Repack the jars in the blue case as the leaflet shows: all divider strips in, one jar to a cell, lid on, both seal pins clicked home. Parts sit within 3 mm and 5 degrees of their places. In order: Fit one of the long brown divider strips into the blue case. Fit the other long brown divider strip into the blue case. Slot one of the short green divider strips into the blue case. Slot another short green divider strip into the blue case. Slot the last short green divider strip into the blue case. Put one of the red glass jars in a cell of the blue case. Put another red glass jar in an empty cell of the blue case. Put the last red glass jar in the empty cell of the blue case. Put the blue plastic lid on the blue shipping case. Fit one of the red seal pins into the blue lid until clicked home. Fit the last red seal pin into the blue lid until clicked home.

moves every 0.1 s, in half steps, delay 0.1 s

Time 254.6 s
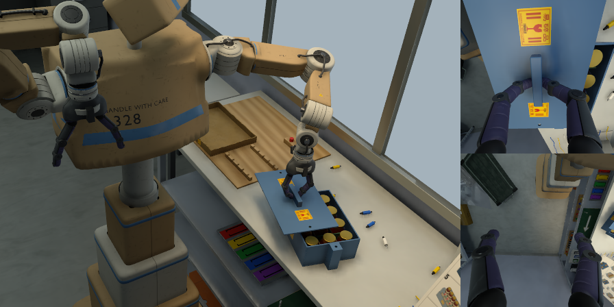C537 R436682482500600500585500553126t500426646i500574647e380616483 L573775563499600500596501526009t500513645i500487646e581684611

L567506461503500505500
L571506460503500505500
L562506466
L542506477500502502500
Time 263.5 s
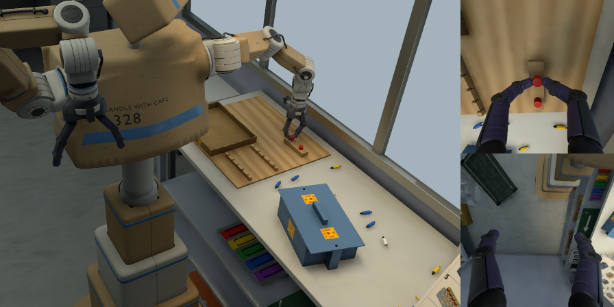C537 R436682482500600500585500553126t500426646i500574647e380616483 L585792678500600501584500554013t500516646i500486646e544688663

L495396487t500488495i500515493
L497396466t500487494i500518492
L497412441t500485493i500521490e478458513
L497442419t500483493i500524489
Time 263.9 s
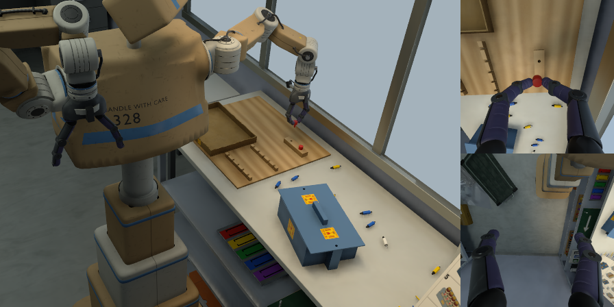C537 R435682482500600500585500553126t500426646i500574647e380616483 L585772671500600501584499554012t500515645i500486646e538675667

L497468400t500482492i500526487e505486497
L497488390e524486489
L496494388e530498487
L496496386t500485493i500523489
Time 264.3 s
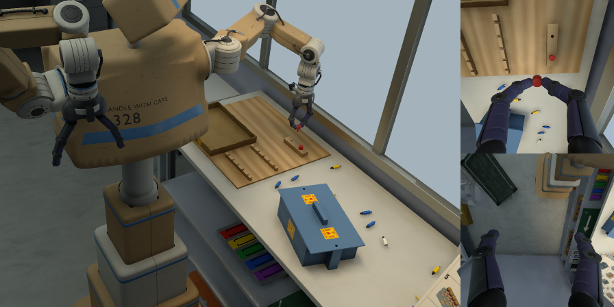C537 R436682482500600500585500553126t500426646i500574647e381616483 L585768652500600501584499554012t500514645i500486646e540673667

L497496390t500483493i500525488e546502476
L497498392t500485493i500523489e556496465
L497498390t500487494i500520491
L496498388t500493497i500512496
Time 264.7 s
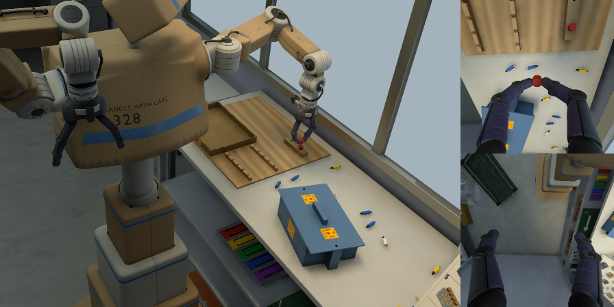C537 R436682482500600500585500553126t500426646i500574647e380616483 L585768629500600501584499554012t500514645i500486646e549673661

L496496388i500511496
L497496390
L497498392
L495504393
